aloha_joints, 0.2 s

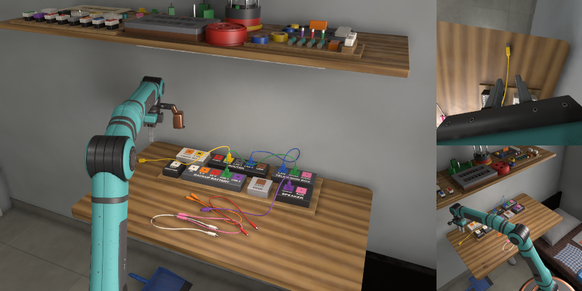R joints -34 21 73 5 85 89, 727 466 134, -5 7 -100, 83 56 0, 27. Base. Camera -248 -594 864, 71 52 -48, 59 -81 1
[-0.586, 0.372, 1.274, 0.089, 1.490, 1.560, 0.24, 0.000, 0.000, 0.000]

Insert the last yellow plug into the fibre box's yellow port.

[-0.577, 0.369, 1.326, 0.172, 1.431, 1.617, 0.24, 0.000, 0.000, 0.000]
